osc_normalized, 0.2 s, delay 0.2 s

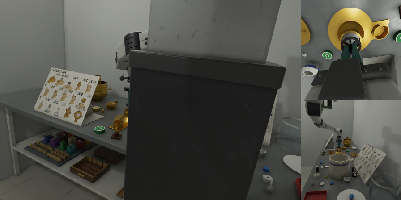R 563 527 125, 0 0 -100, -100 -1 0, 11. Base. Camera -372 -53 469, 86 42 -28, 46 -89 9

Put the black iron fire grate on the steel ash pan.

[0.001, -0.001, -0.053, 0.000, 0.000, 0.000, 1.00, 0.000, 0.000, 0.000]
